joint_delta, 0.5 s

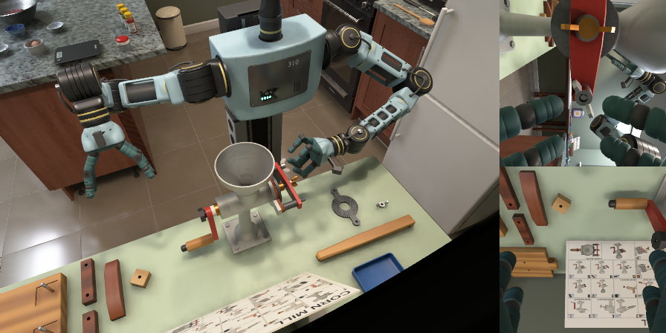R joints 116 122 -73 125 100 -100 -86, 300 -489 292, 50 0 -87, 0 100 0, 112, tips 19 -66 131, 19 66 131, -19 66 131, -19 -66 131. L joints 46 53 -79 128 -23 17 -100, 315 -68 170, -1 -100 0, 5 0 100, 27, tips 19 22 109, 19 -22 109, -19 -22 109, -19 22 109. Torso joints 703. Base. Camera 828 -358 832, -62 21 -76, 38 92 -5

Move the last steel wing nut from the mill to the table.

Rt500500500i500500500m500500500r500500500 L540435448496487430546489t500494500i500505500m500505500r500495500 B500500500
